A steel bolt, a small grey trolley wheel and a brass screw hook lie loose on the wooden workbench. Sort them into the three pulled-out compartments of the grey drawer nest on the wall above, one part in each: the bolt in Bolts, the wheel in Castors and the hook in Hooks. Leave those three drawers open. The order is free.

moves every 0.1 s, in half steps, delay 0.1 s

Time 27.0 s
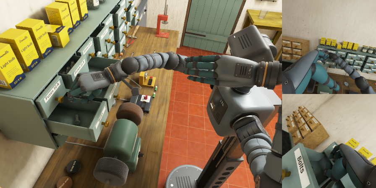C544 R449619359436575481441437449006t518532606i518563608m507543573r490540565l478539559e537620427 L549579361463557573592533521096t515512623i521394624m504394625r487393622l472396602e583613289

hold
R505500503
R511496504498498500500t499496500i499502500
R521488503496498501500
R533484503494496499500
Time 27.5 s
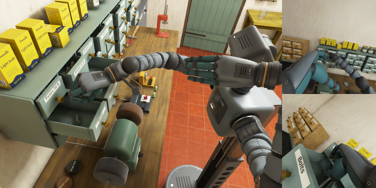C544 R450618359437575480442437449008t518530606i518564608m507543574r490541566l479539560e537620428 L549579360463557573592533521096t515512623i521394624m504394625r487393622l472396602e583613289

R545484501494494499500t500499500i500501500
R553488500492492499500
R557496499490492500500e499500543
R557506499488492498500e499504543
R555516499489492498500
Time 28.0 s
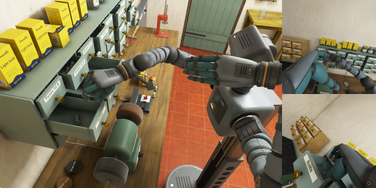C544 R463616358438573470445433451011t517528606i517565608m507543574r490541566l479539560e537619439 L549579360463557573592533521096t515512623i521394624m504394625r487393622l472396602e583613289

R553528502488492498500
R557540503486492498500
R559552505484492499500
R560564507482494499500
R556574507481496495500
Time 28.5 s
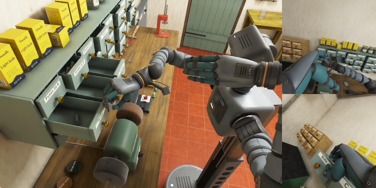C544 R478626357442569456447427456011t517528606i517565608m507543574r490541566l479539560e536628451 L549579360463557573592533521096t515512623i521394624m504394625r487393622l472396602e583613289

R550582510481500493500e499576529
R545588513481502493500
R539596516480504491500
R534600521480508489500
R530600525480510489500e525592516
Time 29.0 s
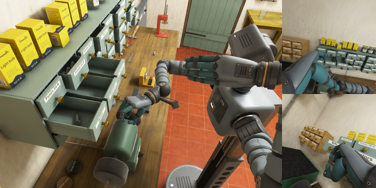C544 R490650360445563445441424472011t517528606i517565608m507543574r490541566l479539560e537651459 L549579360463557573592533521096t515512623i521394624m504394625r487393622l472396602e583613289

R529600528480514487500e533590515
R529600528479518485500e538590508
R531598527481520485500e543584503
R533600527481524485500e548580498
R533596527483526484500e549572492
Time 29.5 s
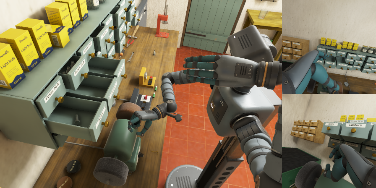C544 R498678367444559442429430497011t517528606i517565608m507543574r490541566l479539560e546676462 L549579360463557573592533521096t515512623i521394624m504394625r487393622l472396602e582613290

R535592527485528484500e549566488
R534588525485528482500e548558484
R534582525485528482500e548552482
R532578525487530484500e545544479
R532576523489530484500e543540475
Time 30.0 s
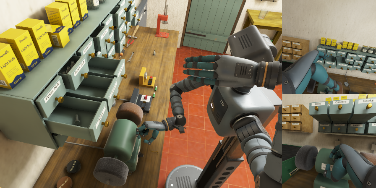C544 R506703374439560448422444527011t517528606i517565608m507543574r490541566l479539560e560694459 L549579360463557573592533521096t515512623i521394624m504394625r487393622l472396602e582613290

R530572522489530484500e543534475
R526566522489530482500e538530474
R524562522489530482500e534526474
R524560522491530481500e532524473
R522554521491530481500e530520473
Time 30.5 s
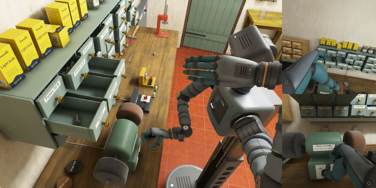C544 R513722380436566460426461554011t517528606i517565608m507543574r490541566l479539560e572703453 L549579360463557573592533521096t515512623i521394624m504394625r487393622l472396602e582613289

R522548521493528481500e526516473
R521544519493526481500
R519538517493526481500
R519536517495526479500
R521534517494526477500
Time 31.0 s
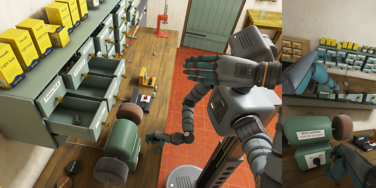C544 R519735385440575471437478575011t517528606i517565608m507543574r490541566l479539560e580708446 L549579360463557573592533521096t515512623i521394624m504394625r487393622l472396602e582613289

R521528515495524479500
R519524515497522480500
R518520513497520480500
R516516510497518482500
R513514508497516484500
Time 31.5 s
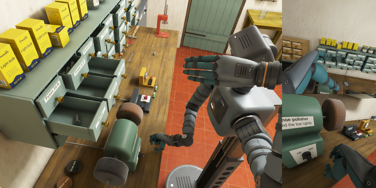C544 R524742389451585480452493587011t517528606i517565608m507543574r490541566l479539560e584710439 L549579360463557573592533521096t515512623i521394624m504394625r487393622l472396602e582613289

R511512506498512488500e498500486
R509506505499508492500e494498491
hold
hold
R500500502
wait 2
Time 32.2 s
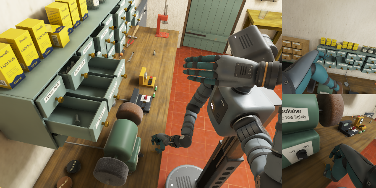C544 R526745390456588482459498591011t517528606i517565608m507543574r490541566l479539560e585710436 L549579360463557573592533521096t515512623i521394624m504394625r487393622l472396602e582613290

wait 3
R498498502
hold
R500500500
hold
hold
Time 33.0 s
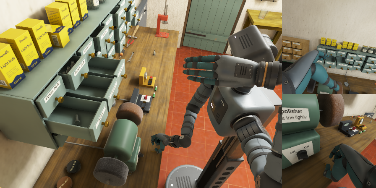C544 R526745390456588483459498591011t517528606i517565608m507543574r490541566l479539560e584710436 L549579360463557573592533521096t515512623i521394624m504394625r487393622l472396602e582613289

R502518500499504496500
R500538498499506494500
R500540498499506494500
R502536500499506494500
R502530502499504496500
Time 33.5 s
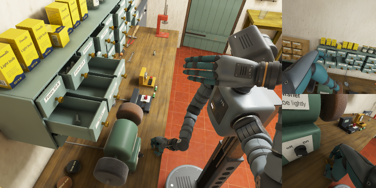C544 R525752389459590484462499593011t517528606i517565608m507543574r490541566l479539560e585710433 L549579360463557573592533521096t515512623i521394624m504394625r487393622l472396602e582613289

R503524504500502498500
R503512504
R502504502
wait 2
Rt500505500i500495500
hold
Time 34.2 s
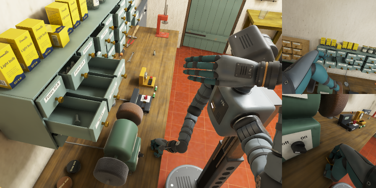C544 R525756389460590484464500593011t517528606i518565608m507543574r490541566l479539560e585710432 L549579360463557573592533521096t515512623i521394624m504394625r487393622l472396602e582613289

hold
Ri501496501
Ri501496501
Rt499501501i500496501
Rt500502500i500495500
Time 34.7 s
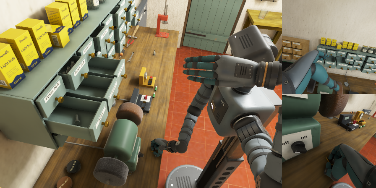C544 R525756389460590485464500593003t518533606i519559608m507543574r490541566l479539560e585710432 L549579360463557573592533521096t515512623i521394624m504394625r487393622l472396602e582613289

Rt500503500i500495500
Rt500504500i501495500
Ri501496500
Rt500503500i500499500
Rt500500499i500499499
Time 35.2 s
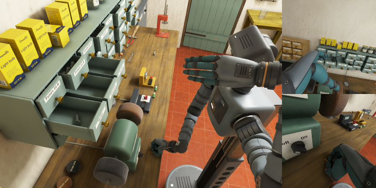C544 R525756389460590484464500593000t518537606i519553608m507543574r490541566l479539560e585710432 L549579360463557573592533521096t515512623i521394624m504394625r487393622l472396602e582613289

Rt500502498i500498498m500500498r500500498l500500498
Rt500503498i501496498m500500497r500500497
R501496506t500505498i501495498l500500497
R499484508498498502500m500500497r500500497
R496474515495496505500m500500497r500500497l501501498
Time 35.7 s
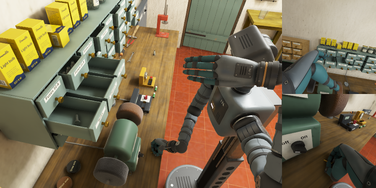C544 R525756389460591484464500593000t518537605i520552607m507543571r490540563l479540557e585710432 L549579360463557573592533521096t515512623i521394624m504394625r487393622l472396602e582613290

R494470525493496509500t500503499i500497499m500500497l501501498
R489470534494494511500t500502499i500498499m500500497r500500497l500500498e495498547
R488472538493494509500r499501498l500500498
R491480530495496507500m500501498
R496490515t500503499i501497498m500501500
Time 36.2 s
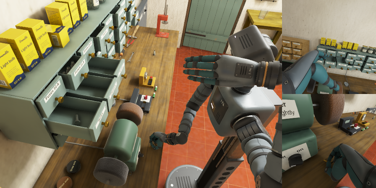C544 R523748396455586478460503591000t518537606i519552608m507543567r490541559l479540554e585710443 L549579361463557573592533521096t515512623i521394624m504394625r487393622l472396602e582613290

hold
hold
hold
R493488530495498507500
R484476561492496513500
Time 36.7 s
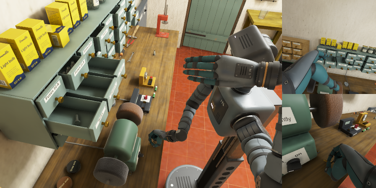C544 R522747398454586477459503591000t518537606i520551608m507544567r490541559l479540554e586709445 L549579360463557573592533521096t515512623i521394624m504394625r487393622l472396602e582613289

R479472584490494516500e509478594
R475470595488492516500e509466606
R472470600490490516500e511454608
R469468598492492513500e510442600
R467462595494492511500e506436588
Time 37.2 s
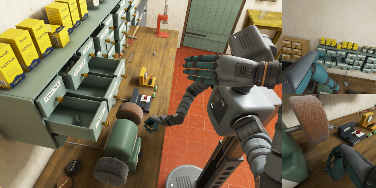C544 R515739419445576466453505588000t518537606i520551608m507544567r490541559l479540554e589702470 L549579361463557573592533521096t515512623i521394624m504394625r487393622l472396602e582613290

R463458587495492509500e501432579
R457452574495494507500
R451442563497494505500
R449430551497494505500
R446420539497494505500
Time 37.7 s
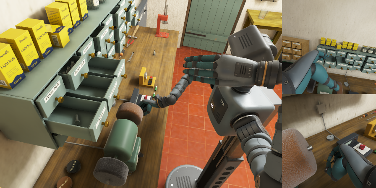C544 R503727441442570458446505584000t518537606i520551608m507544567r490541559l479540554e588684490 L549579361463557573592533521096t515512623i521394624m504394625r487393622l472396602e582613289

R448412529498494502500
R451406524500496502500e468454517
R458400519500496502500
R466398514500496502500
R475396508500496502500
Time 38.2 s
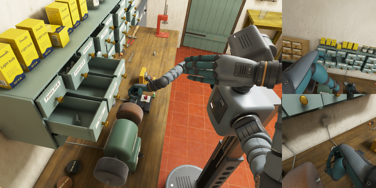C544 R489702449442568454442505581000t518537606i520551608m507544567r490541559l479540554e581671496 L549579361463557573592533521096t515512623i521394624m504394625r487393622l472396602e582613289

R481394507501496504500
R489392506503496504500
R495390505503496504500
R498390502503496504500e469472495
R502390502505498503500
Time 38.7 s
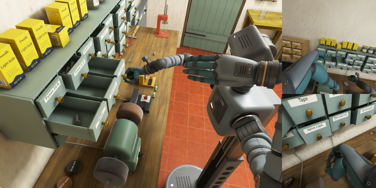C544 R484672451442567453439502579000t518537606i520551608m507544567r490541559l479540554e574663496 L549579361463557573592533521096t515512623i521394624m504394625r487393622l472396602e582613289

R506390501505498503500
R508390499505496503500
R509390494507496503500
R506390489509496503500
R500394478510494500500
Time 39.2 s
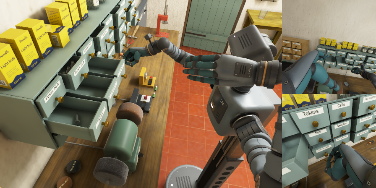C544 R485642452442568455436497577000t518537606i520551608m507544567r490541559l479540554e563655492 L549579361463557573592533521096t515512623i521394624m504394625r487393622l472396602e582613289

R494402464512494498500
R481422442514496496500
R467446424517496493500
R461474423519496491500
R461494431516498489500
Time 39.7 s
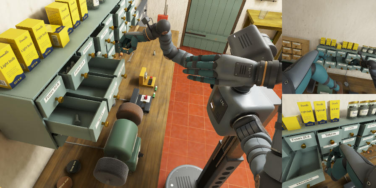C544 R480619439447575461432490573000t518537606i520551608m507544567r490541559l479540554e545639475 L549579361463557573592533521096t515512623i521394624m504394625r487393622l472396602e582613289

R461508446515500490500i500497498e474470441
R463514457513500492500t501503499e482478452
R467516469511500492500
R472516478509500492500i500497499
R484512488
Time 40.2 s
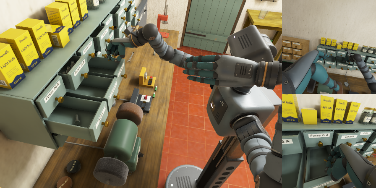C544 R469622425456585472430487571000t518537606i520551608m507544567r490541559l479540554e538631460 L549579361463557573592533521096t515512623i521394624m504394625r487393622l472396602e583613289

R495506497502498500500
hold
hold
hold
hold
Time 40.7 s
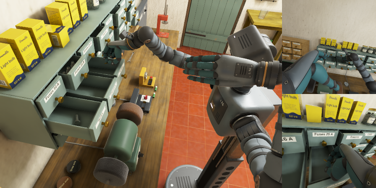C544 R467623423458587474429487570000t518537606i519551608m507544567r490541559l479540554e537631457 L549579361463557573592533521096t515512623i521394624m504394625r487393622l472396602e583613289

R491512491504498497500
R479526485507498495500
R477534483507496495500
R481532485507496495500
R486532488507498495500
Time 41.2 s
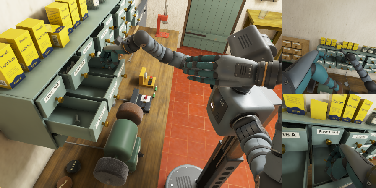C544 R463628421461589477428486568000t518537606i519551608m507544567r490541559l479540554e536631454 L549579361463557573592533521096t515512623i521394624m504394625r487393622l472396602e583613289

R488532490507498495500
R489532494507496495500
R491532495507496495500
R493526497507498495500
R496520499505500495500
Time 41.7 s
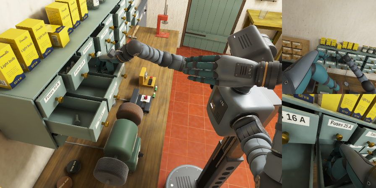C544 R459638418467593482425486564000t518537606i519551608m507544567r490541559l479540554e534634450 L549579361463557573592533521096t515512623i521394624m504394625r487393622l472396602e583613289

R500510500502500498500
hold
hold
hold
hold
Rt500502499i500498499
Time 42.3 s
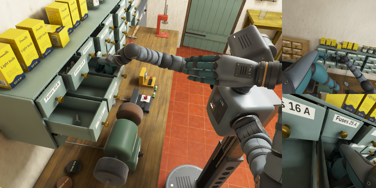C544 R458640417469594484424486564000t518537606i519551608m507544567r490541559l479540554e534635449 L549579361463557573592533521096t515512623i521394624m504394625r487393622l472396602e583613289

Rt500501500i500499500
Rt500499500i500501500
Rt500498500
Rt500497500i500503500
Rt500495500i499507500m500500502r500500501l500500501
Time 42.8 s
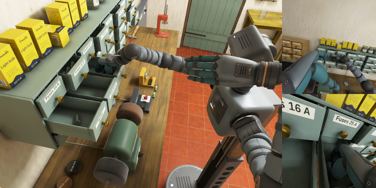C544 R458640417469594484424486564000t518536606i519552608m507544567r490541559l479540554e534635449 L549579361463557573592533521096t515512623i521394624m504394625r487393622l472396602e583613289

Rt500494501i499509500m500499504r500499503l500500503
Rt500497500m499499505r500498503
Rt499500500m499499505r500498503l500500503
Rr500500502
R505498503r500500502l500500502
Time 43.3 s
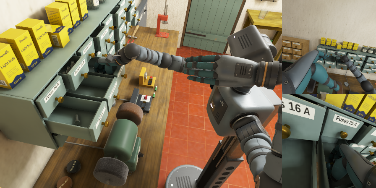C544 R458640417469594484424486564006t518532607i518561608m506543573r490539562l478540557e534635449 L549579361463557573592533521096t515512623i521394624m504394625r487393622l472396602e583613289

R507488505498500502500r500500502
R511476504495502505500r500500502
R515468508493502505500m500500501l501499501
R518464511491502508500r500501501
R518464513491504508500r500501501
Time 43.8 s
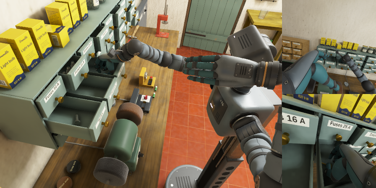C544 R460635418466592481425486565005t517532607i518562608m506543574r490539565l478540559e535633450 L549579360463557573592533521096t515512623i521394624m504394625r487393622l472396602e583613289

R521466515491504508500
R523466517491504506500e507488517
R525466518491504506500e510488523
R532466523491502508500
R537468526491502508500
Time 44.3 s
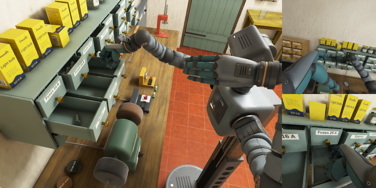C544 R465625422459588475429487569005t517532607i518562608m506543574r490540566l479539559e536631455 L549579361463557573592533521096t515512623i521394624m504394625r487393622l472396602e583613289

R540474532489502508500
R545478537487502510500
R546484545485502510500
R545488552485502510500
R542496558485502510500e537518567
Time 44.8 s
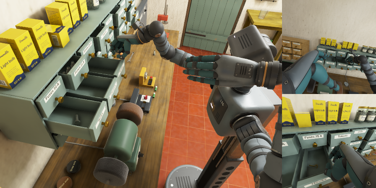C544 R476619432450580466431488572005t517532607i518562608m506543574r490540566l479539559e540634467 L549579361463557573592533521096t515512623i521394624m504394625r487393622l472396602e583613289

R538506563485502510500e546518572
R534516557487502508500
R525522545490500504500
R514514522494500501500
R505504505
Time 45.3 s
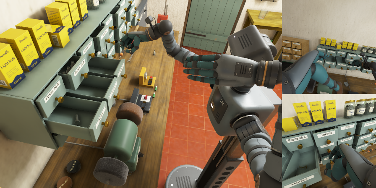C544 R484622446444571458433492574005t517532607i518562608m506543574r490540566l479539559e551640483 L549579361463557573592533521096t515512623i521394624m504394625r487393622l472396602e582613289

hold
hold
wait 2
R504498499
hold
hold
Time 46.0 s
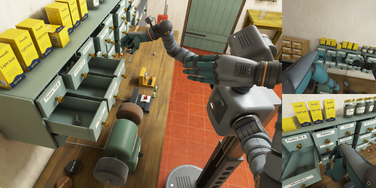C544 R484622446444571457433492574005t517532607i518562608m506543574r490540566l479539559e552641484 L549579361463557573592533521096t515512623i521394624m504394625r487393622l472396602e582613289

R504500499
Rt500497504i498504505
Rt501485514i497518515
Rt502468518i497534517
Rt499464513i498535510
Rt497471504i500526500
Rt497484498
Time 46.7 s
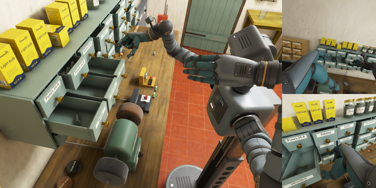C544 R484622446444571457433492574049t519504625i514594626m506543574r490540566l479539559e552641484 L549579361463557573592533521096t515512623i521394624m504394625r487393622l472396602e582613290

Rt498493498
hold
Rt499504501i500499500
R503518504498498502500t500506502i500498501
R502544510497494505500t500515503i500490502m500500498r500500499l500500499
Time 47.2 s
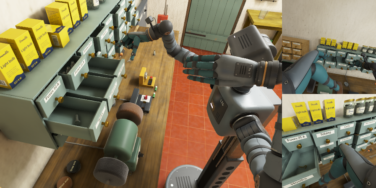C544 R484622446444571457433492574068t515489623i515601625m506543574r490540566l479539559e552641484 L549579361463557573592533521096t515512623i521394624m504394625r487393622l472396602e582613290

R504566514494494503500t500504500i500500499m500501500r500500501l500500501
R508578515494494501500t500508501i500495501m500500499r500500499l500500499
R510588513496494501500t500495499i500506499m500500501r500500501l500500501
R512596512498496498500t500497499i500502499e567524538
R512600514497496496500
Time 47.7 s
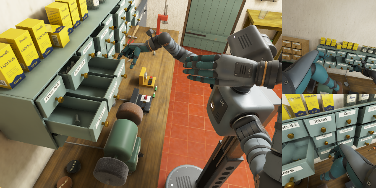C544 R485640449445568452430494571055t515499625i515596627m506543574r490540566l479539559e564652493 L549579361463557573592533521096t515512623i521394624m504394625r487393622l472396602e582613290

R510604515497496496500
R501604518i500501500
R492602524500496498500
R478598530502496500500
R465592536504496501500
